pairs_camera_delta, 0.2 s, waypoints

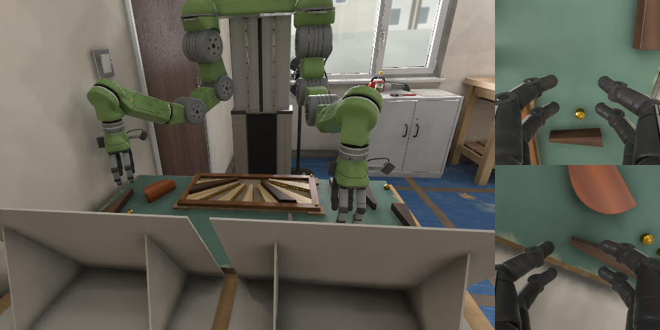R -391 33 888, 4 91 41, 33 38 -87, 51, tips 19 -34 146, 18 34 146, -18 34 147, -18 -34 147. L 235 116 668, 3 91 42, -12 42 -90, 46, tips 18 31 147, 18 -31 147, -18 -30 147, -18 31 147. Base. Camera 472, -4 -91 -41

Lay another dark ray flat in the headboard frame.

R: position x=+0 y=+0 z=+0 rotation rx=+0.1 ry=+0.0 rz=+0.0 grip=-1 thumb thumb_x=+0 thumb_y=+0 thumb_z=+0 index index_x=+0 index_y=+0 index_z=+0 middle middle_x=+0 middle_y=+0 middle_z=+0 ring ring_x=+0 ring_y=+0 ring_z=+0 | L: position x=+37 y=+20 z=-48 rotation rx=-0.9 ry=-7.0 rz=-3.4 grip=+1 index index_x=+0 index_y=+0 index_z=+0 middle middle_x=+0 middle_y=+0 middle_z=+0 ring ring_x=+0 ring_y=+0 ring_z=+0 | base forward=+0 left=+0 turn_left=+0.0
